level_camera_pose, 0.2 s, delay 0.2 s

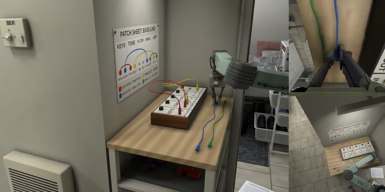R 380 462 1249, 3 100 8, -92 0 40, 11. Base. Camera 484, -1 32 95, 100 3 0
R595616562503600508408500540011 B500500500

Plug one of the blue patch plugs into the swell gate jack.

R591605561500600500424500565000
